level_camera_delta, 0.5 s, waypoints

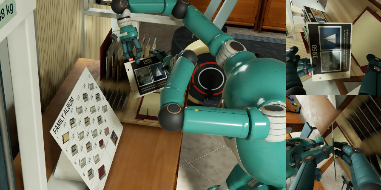R 16 886 1687, 32 85 -42, -58 52 62, 0, tips 0 -7 145, 12 8 146, -12 8 146. L 113 925 1662, -38 64 67, 32 77 -55, 126, tips 0 91 135, 12 -91 136, -12 -91 136. Base. Camera 1104, 3 53 85, 100 -5 0

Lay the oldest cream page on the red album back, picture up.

R522502510490522485500t500521488i500483492m500483491 L501500500500500499500t500500500i500499500m500499500 B500500500
